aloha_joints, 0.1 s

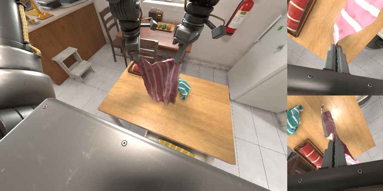R joints 132 -4 -114 84 -63 50 111, 485 19 1263, -9 5 -99, -94 34 10, 2. L joints 130 33 -110 120 -70 20 -71, 482 205 1220, 17 -6 -98, -92 -37 -13, 2. Torso joints 838. Base. Camera 115 27 1520, 50 20 -84, 37 -93 0
[2.265, 0.569, -1.928, 2.097, -1.229, 0.350, -1.238, 0.02, 2.307, -0.066, -1.988, 1.470, -1.107, 0.866, 1.935, 0.02, 0.838, 0.000, 0.000, 0.000]

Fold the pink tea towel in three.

[2.329, 0.535, -1.989, 2.063, -1.236, 0.479, -1.370, 0.00, 2.311, -0.058, -1.970, 1.520, -1.088, 0.861, 1.900, 0.01, 0.839, 0.000, 0.000, 0.000]
